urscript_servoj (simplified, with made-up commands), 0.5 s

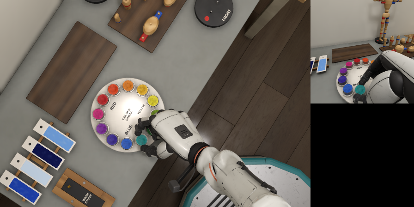R joints 12 27 139 -18 -43 67, 579 18 61, 25 49 -83, 91 -42 3, 12, tips 21 43 176, 22 90 178, 9 64 89, -14 60 80, -31 59 72. Torso joints 523. Base. Camera 559 -19 1357, 5 -4 -100, -72 -70 0
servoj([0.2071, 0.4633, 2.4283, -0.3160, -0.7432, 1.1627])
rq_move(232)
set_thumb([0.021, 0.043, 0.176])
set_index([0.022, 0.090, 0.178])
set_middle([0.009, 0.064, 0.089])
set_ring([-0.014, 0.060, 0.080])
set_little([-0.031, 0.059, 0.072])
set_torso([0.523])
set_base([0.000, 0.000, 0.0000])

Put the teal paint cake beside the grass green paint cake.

servoj([0.2011, 0.5338, 2.4078, -0.2634, -0.7946, 1.1368])
rq_move(255)
set_thumb([0.022, 0.049, 0.176])
set_index([0.022, 0.085, 0.177])
set_middle([0.010, 0.063, 0.093])
set_ring([-0.014, 0.060, 0.082])
set_little([-0.030, 0.058, 0.075])
set_base([0.000, 0.000, -0.0001])
